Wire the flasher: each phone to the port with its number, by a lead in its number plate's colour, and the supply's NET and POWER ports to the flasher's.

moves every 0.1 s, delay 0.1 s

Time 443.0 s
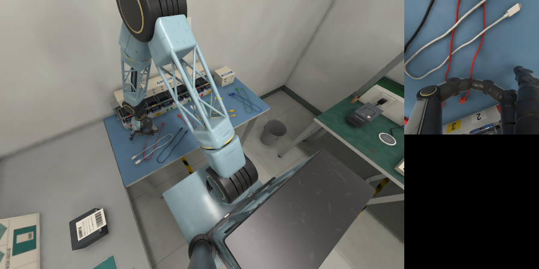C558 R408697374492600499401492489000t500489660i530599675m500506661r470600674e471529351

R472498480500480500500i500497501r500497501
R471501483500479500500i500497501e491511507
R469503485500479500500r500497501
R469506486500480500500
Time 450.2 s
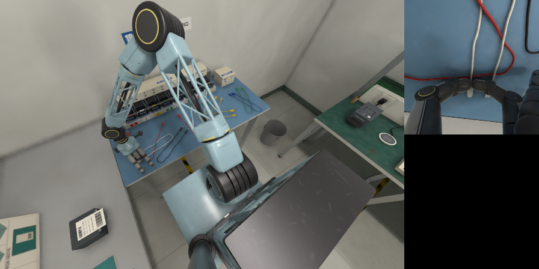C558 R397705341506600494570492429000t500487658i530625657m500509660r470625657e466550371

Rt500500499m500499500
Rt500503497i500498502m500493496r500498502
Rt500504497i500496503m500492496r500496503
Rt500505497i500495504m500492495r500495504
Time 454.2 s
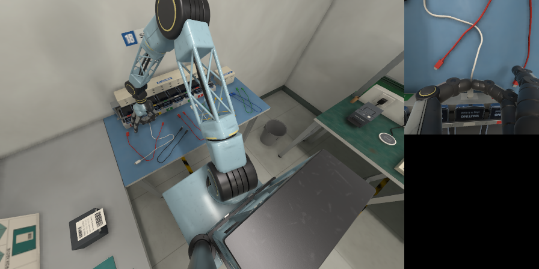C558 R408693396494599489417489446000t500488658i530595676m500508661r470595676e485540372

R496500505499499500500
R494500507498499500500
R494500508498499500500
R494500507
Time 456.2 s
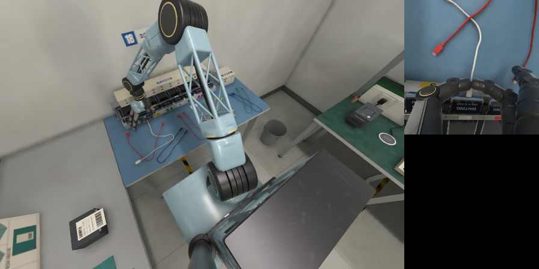C558 R403694402496599486422488438000t500488659i530595676m500508661r470595676e483547378

R501499499
R502499498
hold
hold
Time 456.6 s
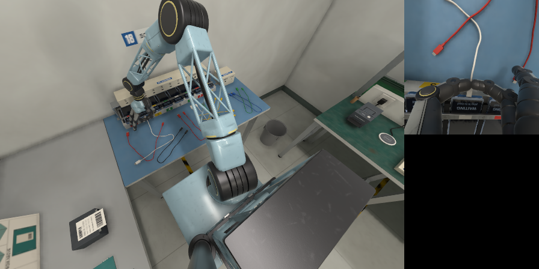C558 R403694402495599487422488438000t500488659i530595676m500507661r470595676e484546377

Rm500477483
Rt500509493i500508496m500485489r500509495
Rt500499498i500517491m500500496r500522487
Rt500492500i500522487m500509499
Rt500492500i500522485m500511500r500516489
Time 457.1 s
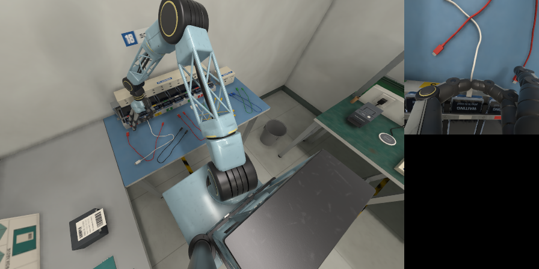C558 R403694402495599486422488438000t500488658i530602673m500508660r470603672e484546377

Rt500492500m500511501r500513490
Rt500496500i500508493m500505501
Rt500499500m500501500
Rm500499500
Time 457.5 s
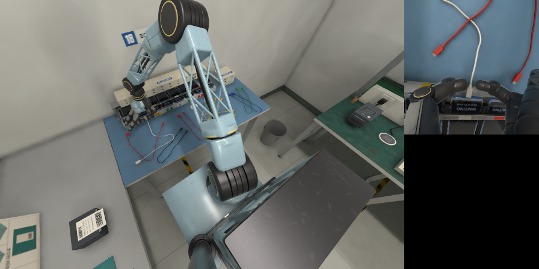C558 R403694402495599486422488438015t500480658i530623658m500518660r470624658e484546377

hold
hold
R502490498t500498500m500502500
R506480495500501500500
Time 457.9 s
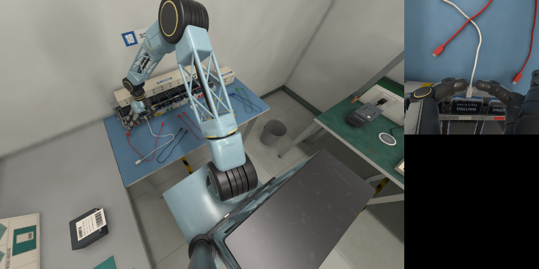C558 R403694401495599486422488438015t500480658i530625657m500518660r470625657e484546377

R519479489501506500500
R532486484503512500500
R542498488505519500500
R544506497506522500500
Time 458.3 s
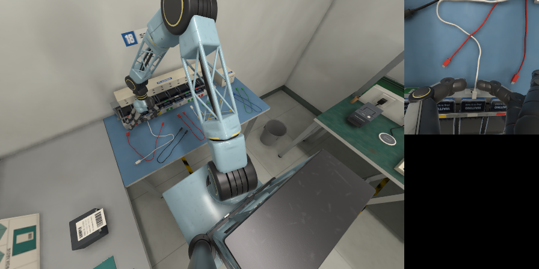C558 R413687397494599490415490448018t500478658i530625657m500520660r470625657e489537370

R534511508504518500500
R521510514502512499500
R509506511501506499500
R502502504
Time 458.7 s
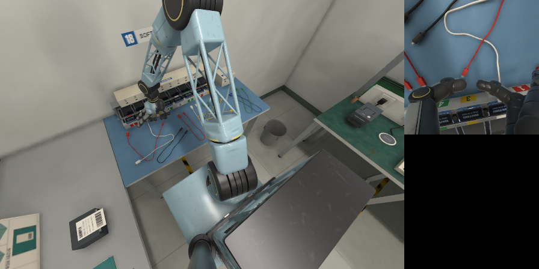C558 R425691400493600497405492469019t500478658i530625657m500520660r470625657e492531365

R500500500
hold
R500502499
R502508494501501498500
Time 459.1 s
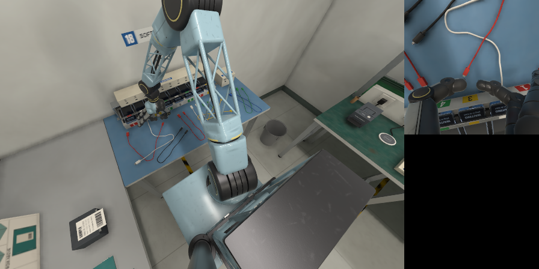C558 R425691401493600497405492469019t500478658i530625657m500520660r470625657e491531365

R503517489502502495500
R502522487502501495500
R502522490502501496500
R503519494501501497500
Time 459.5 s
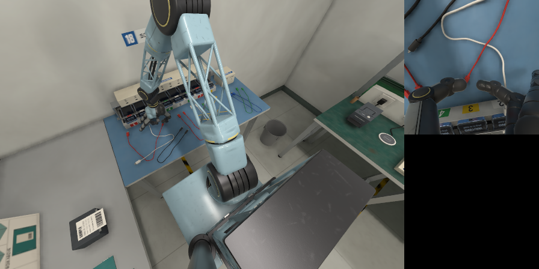C558 R427698397498600499404498471019t500478658i530625657m500520660r470625657e485532364

R501515497
R500513499
R501511500
hold
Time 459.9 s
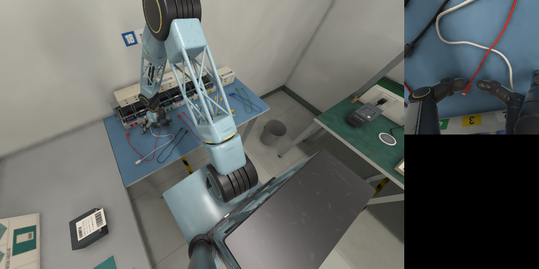C558 R427705395500600500404500471019t500478658i530625657m500520660r470625657e478536365

hold
hold
R500500500t500504500m500496500
Rt500506500m500495500
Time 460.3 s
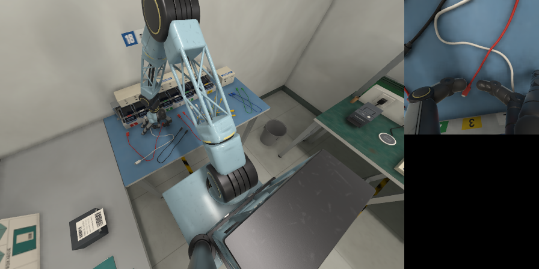C558 R427706395500600500404500471019t500478658i530625657m500520660r470625657e478537365

Rm500495500
Rt500504500m500495500
Rt500503500m500495500
Rt500503500m500495500
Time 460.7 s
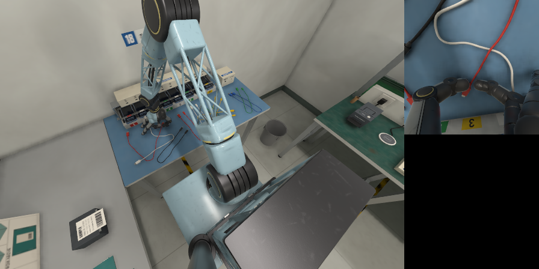C558 R427706395500600500404500471007t500484658i530625657m500514660r470625657e478537365

Rt500504500m500495500
Rt500504500m500495500
Rt500505500m500495500
Rt500499500m500495500
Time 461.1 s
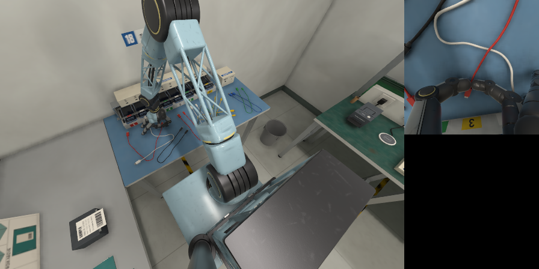C558 R427706395500600500404500471000t500487659i530625657m500509660r470625657e478537365

Rt500501499m500499499
Rt500505496i500497502m500492495r500498501
R500499500t500512493i500493506m500485489r500495504
R500497500t500516490i500493506m500477484r500492506
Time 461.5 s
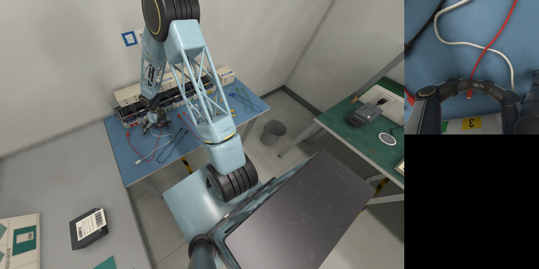C558 R427706395500600500404500471000t500487658i530623658m500507660r470623658e478537365

R500491500i500492506r500492506
R500483500i500492506r500492506
R501477500i500492506m500477483r500492506
R501476500t500516489i500492505r500492505
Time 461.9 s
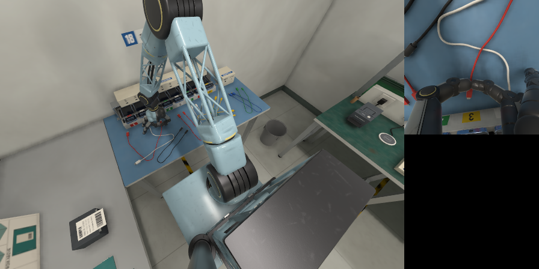C558 R427701395500600500404500471000t500488659i530614665m500507661r470614665e479534364

R500481500i500492505r500492505
R500490499i500492505r500492505
Ri500492505m500476483r500492505
Ri500492504r500492504
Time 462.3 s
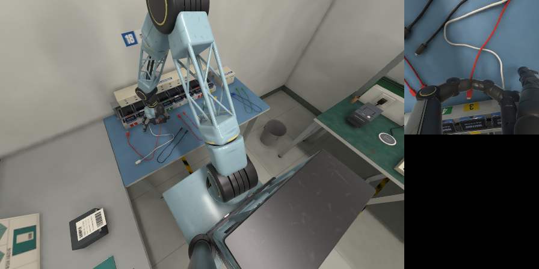C558 R427694395500600500404500471000t500488659i530604672m500507661r470605671e483530360

Ri500494503r500492504
R494498498i500495502r500493503
R485495493i500496502
R472491486499497501500
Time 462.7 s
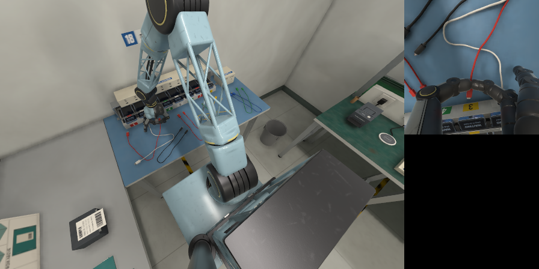C558 R425694395500600500404500471000t500488659i530597675m500507661r470596676e483530360

R462489481498493502500
R456491478497488504500
R453496477495482505500
R452501480493480505500
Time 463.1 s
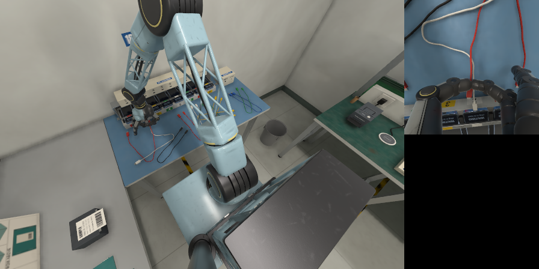C558 R409690387497600497409496459000t500488659i530595677m500507661r470594676e479531359

R451507485493481505500
R457509494495487504500
R468508507498494503500
R482504512
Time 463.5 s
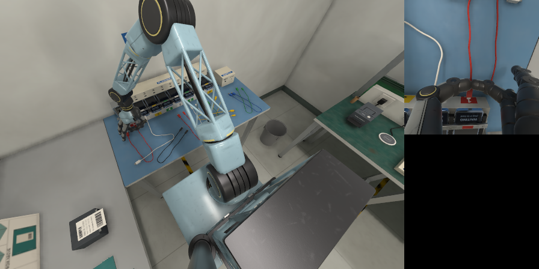C558 R391693382494599488421487440000t500488659i530594677m500507661r470594676e475540368

R493502508500500501500
hold
hold
hold
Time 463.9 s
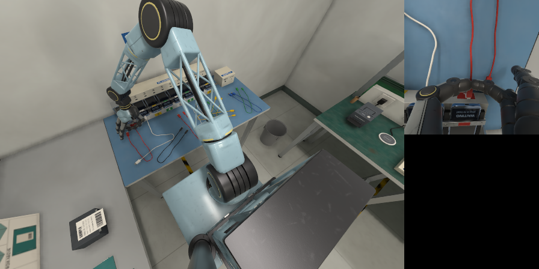C558 R387694384493599487421486440000t500488659i530594677m500507661r470594676e473544370

R498499507500500501500
R496499511499501502500
R496501511499501502500
R498502506
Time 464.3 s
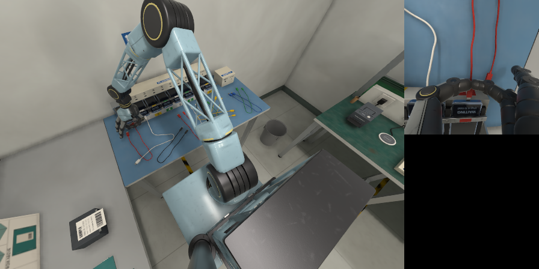C558 R386693387491599487421485441000t500488659i530594677m500507661r470594676e473545371

R497502503
R497502503
R497501503
R497499504
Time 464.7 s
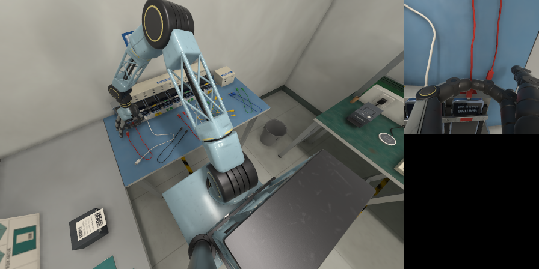C558 R385694389490599486421484441000t500489659i530594677m500507661r470594676e473547373

R497498505
R497498506
R496498507
R495498507
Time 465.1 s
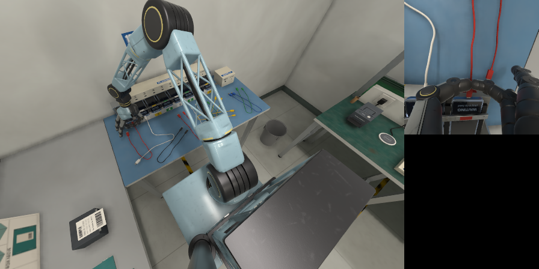C558 R384694389491599486421484441000t500489659i530594677m500507661r470594676e473547373

R495499508
R496499508
hold
hold
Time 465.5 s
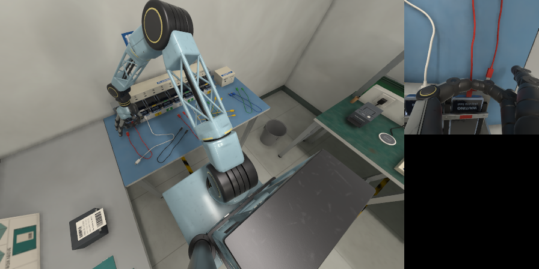C558 R384694390491599486421484440000t500489659i530594677m500507661r470594676e472548374

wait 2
R498499505
R499499503
R500498501
R501498500
hold
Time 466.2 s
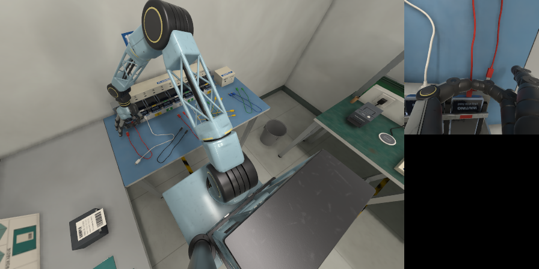C558 R384694390490599487421484441000t500489659i530594677m500507661r470594676e473548373

hold
hold
Rr500501500
Rt500510492i500508496m500484488r500508496
Rt500500497i500517491m500498495r500520489
